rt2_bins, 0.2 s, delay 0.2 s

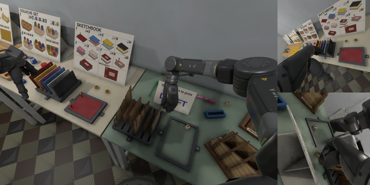R 436 -239 45, 2 26 -97, -100 8 0, 15, tips 15 26 124, 15 68 125, 6 43 74, -10 40 66, -22 39 60. L 486 293 282, 0 0 -100, -100 0 0, 96, tips 15 12 123, 21 -106 124, 4 -106 125, -13 -107 122, -28 -104 102. Base. Camera 74 -15 634, 63 -14 -76, -21 -98 0

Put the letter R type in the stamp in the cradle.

0 127 128 122 128 128 128 233 128 128 129 127 129 129 128 128 130 128 128 130 128 128 129 128 128 128 128 128 128 0 128 128 128 128 128 128 128 128 128 128 128 128 128 128 128 128 128 128
